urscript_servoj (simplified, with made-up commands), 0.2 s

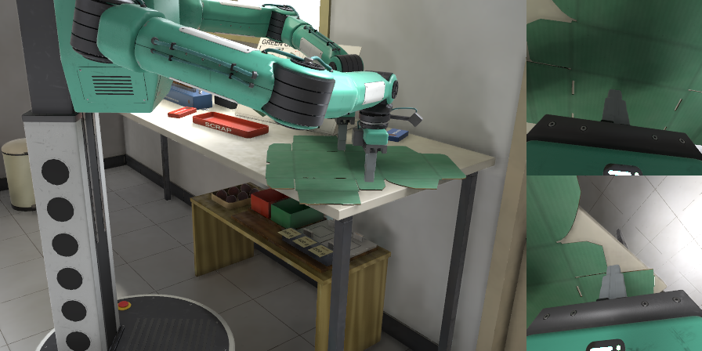R joints 76 27 -90 88 -102 83 -117, 617 -95 42, -1 0 -100, -1 -100 0, 0. L joints 82 34 -99 98 81 -77 66, 580 134 46, 0 0 -100, -1 -100 0, 0. Torso joints 632. Base. Camera 384 -1278 483, -1 94 -35, 100 1 0
right: servoj([1.3243, 0.4638, -1.5761, 1.5351, -1.7825, 1.4486, -2.0483])
right: rq_move(255)
left: servoj([1.4279, 0.5861, -1.7313, 1.7110, 1.4094, -1.3495, 1.1468])
left: rq_move(255)
set_torso([0.632])
set_base([0.000, 0.000, 0.0000])

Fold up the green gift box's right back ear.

right: servoj([1.2983, 0.4638, -1.5901, 1.5263, -1.8110, 1.4150, -2.0489])
right: rq_move(254)
left: servoj([1.3906, 0.5763, -1.7431, 1.6934, 1.3741, -1.3195, 1.1502])
set_base([0.000, 0.000, -0.0002])
